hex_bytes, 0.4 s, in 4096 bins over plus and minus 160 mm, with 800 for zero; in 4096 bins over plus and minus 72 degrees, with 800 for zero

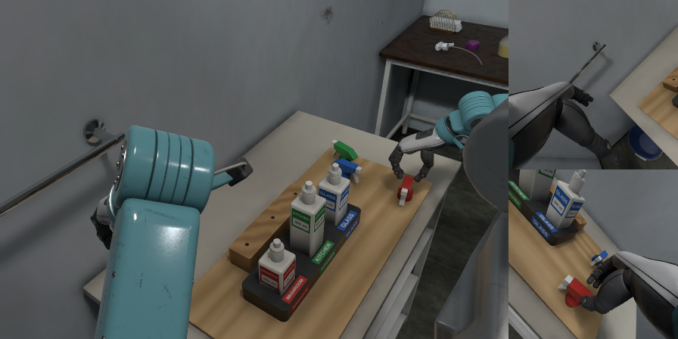R 356 679 827, 0 100 0, -89 0 46, 26, tips 15 26 124, 21 66 125, 4 68 125. L -151 406 348, 0 100 0, 76 0 -65, 96, tips 15 12 123, 21 -106 124, 4 -106 125. Base. Camera 764, -2 62 79, 100 4 0

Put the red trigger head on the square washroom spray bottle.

8077FA8E38057FC807D568028108018007C68018017B3801800800800800800800000800800800800800800800800800800800800
